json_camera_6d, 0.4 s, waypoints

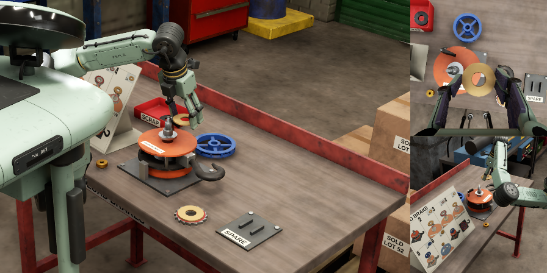R -54 -55 1834, 15 74 66, 79 32 -53, 67. Base. Camera 1009, 5 -89 -46
{"arm": {"position": [-0.054, -0.055, 1.834], "rotation": [0.598, -0.598, 0.534, 0.788, 0.317, -0.527], "gripper": 0.067}, "base": [0.000, 0.000, 0.000]}

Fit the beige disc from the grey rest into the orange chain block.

{"arm": {"position": [-0.100, -0.077, 1.885], "rotation": [0.465, -0.658, 0.592, 0.879, 0.261, -0.400], "gripper": 0.058}, "base": [0.000, 0.000, 0.000]}
